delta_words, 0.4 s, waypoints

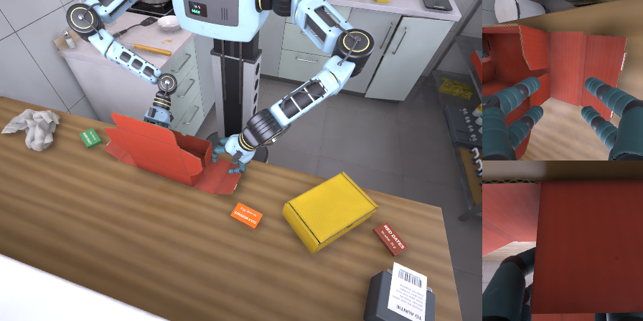R -316 683 604, -28 61 -74, 93 -1 -36, 0, tips 17 -4 130, 19 8 130, -19 6 130, -19 -3 128. L -40 628 488, -46 87 19, 81 50 -32, 47, tips 19 31 131, 19 -32 131, -19 -30 131, -19 30 131. Base. Camera 730, 1 79 62, 100 -1 0

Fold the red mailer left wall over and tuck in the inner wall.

R left 1 down 12 near 1 tipleft 1 open 1t501526482i500463472m500464470r500534472 L right 40 down 48 near 18 tipaway 2 tipleft 8 close 1t500500500i500500500m500499500r500501500 B500500500
